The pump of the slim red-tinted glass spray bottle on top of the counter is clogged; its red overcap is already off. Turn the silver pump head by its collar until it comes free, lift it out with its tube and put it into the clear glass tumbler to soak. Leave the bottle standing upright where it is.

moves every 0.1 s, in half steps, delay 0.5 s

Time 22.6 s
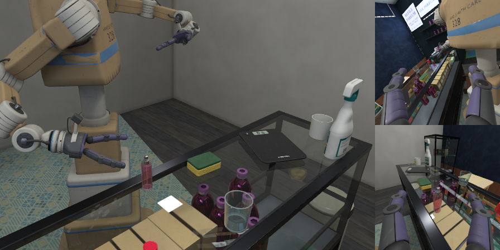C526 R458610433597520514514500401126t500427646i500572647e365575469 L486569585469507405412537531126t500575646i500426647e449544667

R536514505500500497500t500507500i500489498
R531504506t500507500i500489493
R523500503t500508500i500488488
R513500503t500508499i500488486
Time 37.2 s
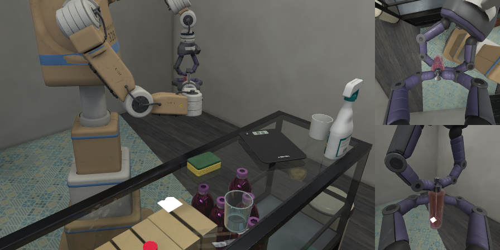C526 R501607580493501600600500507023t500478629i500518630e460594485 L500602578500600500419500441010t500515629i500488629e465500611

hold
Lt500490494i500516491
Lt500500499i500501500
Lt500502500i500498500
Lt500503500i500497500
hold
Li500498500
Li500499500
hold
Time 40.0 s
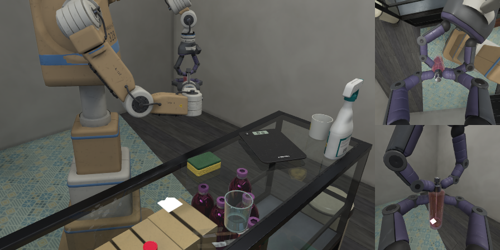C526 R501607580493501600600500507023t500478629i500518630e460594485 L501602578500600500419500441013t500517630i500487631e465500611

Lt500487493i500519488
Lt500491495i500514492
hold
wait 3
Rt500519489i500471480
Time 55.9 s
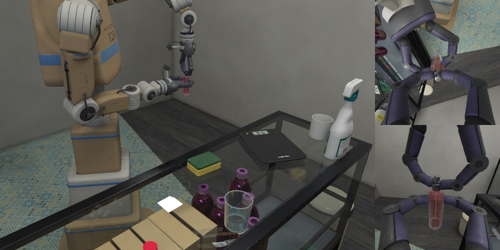C526 R502607579570501572572500430023t500478630i500517630e413603489 L500601578500600500464500593011t500514629i500487630e468507617

L497488500
hold
hold
hold
hold
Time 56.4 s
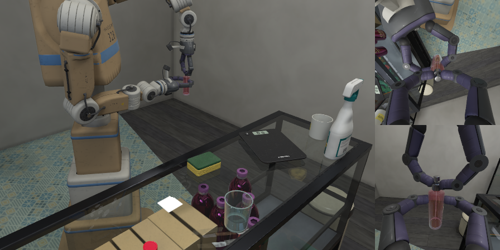C526 R502606579569501572572500431023t500478630i500517630e413603489 L500601578500600500464500593010t500514630i500487630e468507617

L498494499t500485489i500525482
L498490499t500487491i500522485
L497488500t500488492i500520487
L497488500t500489493i500519488
Lt500490494i500518489
Lt500491494i500517490
Li500516490
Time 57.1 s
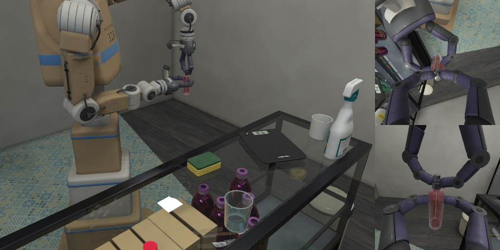C526 R502606579569501572572500431023t500478630i500517630e413603489 L500600578500600500464500593010t500514630i500487631e468506617

hold
Lt500492495i500515491
hold
hold
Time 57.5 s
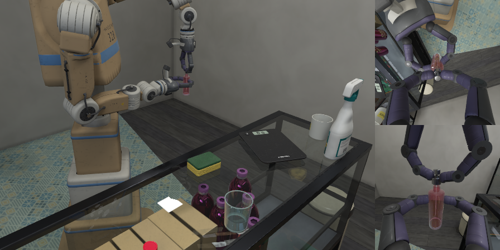C526 R502607579569501572572500431023t500478630i500517630e413603489 L500598578500600500464500593010t500514630i500487631e467505617

R497498500 L496494499
R497500500 L496492499i500514491
R498502499 L497488500
R498506499 L498484499
R498508499 L498478499
R497510500 L497472500
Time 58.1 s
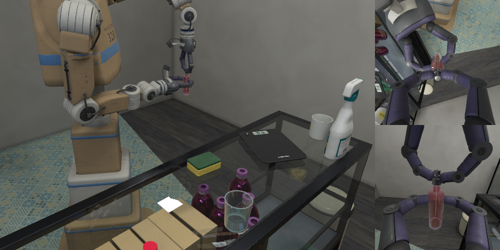C526 R502607579569501572572500431023t500478630i500517630e413603489 L500598578500600500464500593010t500514630i500487631e467506617

R497514500 L497468500
R497518500 L497464500
R498518499 L498462499e488474496
R498516499 L497464500
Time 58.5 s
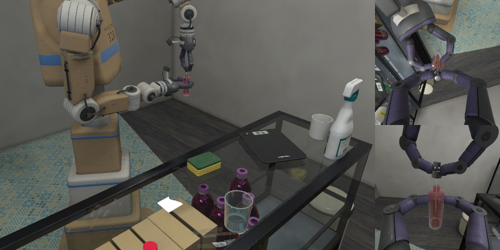C526 R502608579569501572572500431023t500478630i500517630e413603489 L500596578500600500464500593010t500514630i500487631e467504617

R498514499 L497468500
R497510500 L497474500
R497506500 L497482500
R497502498 L498488499
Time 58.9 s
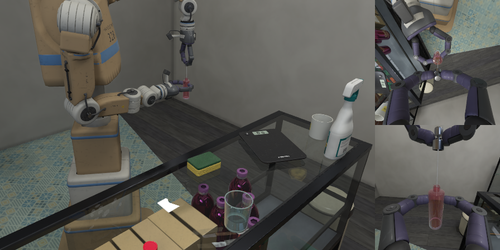C526 R502612579570501572572500430023t500478630i500517630e414603489 L500588578500600500464500593010t500514630i500487631e465499617

R494498478
R490494454500498500500
R483490427500494500500 L496498499
R479488406500492500500
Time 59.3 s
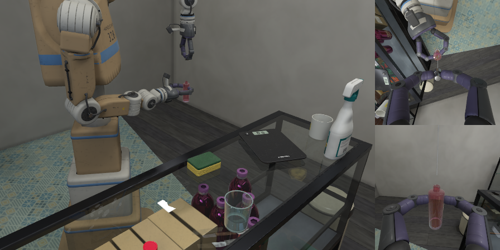C526 R502615579569501572572500431023t500478630i500517630e414603489 L500583578500600500464500593010t500514630i500487631e463496617

R476486393500492500500
R477486392500492500500 L497498500500504500500
R477488392500494500500e489478393 L497498500500514500500
R478488390502494501500e490470391 L498498499500526500500
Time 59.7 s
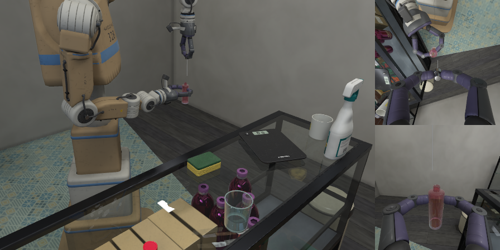C526 R501615573569501573573500431023t500478630i500517630e413603485 L500583578500600500464500593010t500514630i500487631e463496616

R476486393503492500500e488462400 L500506490500534500500
R476486391501492498500 L501518483500536500500
R476486391500492500500 L503526477500536500500
R477486392 L504526472498536499500
